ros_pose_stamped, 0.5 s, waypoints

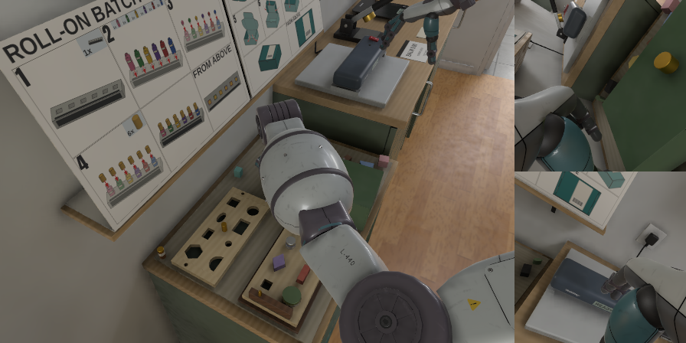R 631 -346 284, 4 0 -100, 100 -2 4, 119, tips 21 -14 152, 30 130 154, 6 130 155. L 798 118 129, 43 11 -89, -24 97 0, 29, tips 21 -23 153, 22 -91 155, 8 -54 93. Camera 357 695 783, 45 -55 -70, -79 -62 -2
right_pose: {position: {x: 0.6313, y: -0.3458, z: 0.2836}, orientation: {x: 0.712, y: 0.702, z: 0.013, w: 0.012}}
right_gripper: {position: 0.1190}
right_thumb: {thumb_x: 0.0213, thumb_y: -0.0136, thumb_z: 0.1519}
right_index: {index_x: 0.0299, index_y: 0.1296, index_z: 0.1536}
right_middle: {middle_x: 0.0058, middle_y: 0.1303, middle_z: 0.1545}
left_pose: {position: {x: 0.7975, y: 0.1182, z: 0.1289}, orientation: {x: -0.116, y: 0.966, z: 0.030, w: 0.228}}
left_gripper: {position: 0.0292}
left_thumb: {thumb_x: 0.0214, thumb_y: -0.0230, thumb_z: 0.1535}
left_index: {index_x: 0.0220, index_y: -0.0906, index_z: 0.1548}
left_middle: {middle_x: 0.0082, middle_y: -0.0544, middle_z: 0.0927}

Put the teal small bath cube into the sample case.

right_pose: {position: {x: 0.6312, y: -0.3461, z: 0.2830}, orientation: {x: 0.713, y: 0.701, z: 0.010, w: 0.009}}
right_thumb: {thumb_x: 0.0212, thumb_y: -0.0135, thumb_z: 0.1519}
right_index: {index_x: 0.0300, index_y: 0.1295, index_z: 0.1536}
right_middle: {middle_x: 0.0057, middle_y: 0.1302, middle_z: 0.1545}
left_pose: {position: {x: 0.8588, y: 0.1318, z: 0.0941}, orientation: {x: -0.130, y: 0.940, z: 0.024, w: 0.314}}
left_gripper: {position: 0.0162}
left_thumb: {thumb_x: 0.0224, thumb_y: -0.0335, thumb_z: 0.1512}
left_index: {index_x: 0.0234, index_y: -0.0789, index_z: 0.1528}
left_middle: {middle_x: 0.0082, middle_y: -0.0542, middle_z: 0.0897}
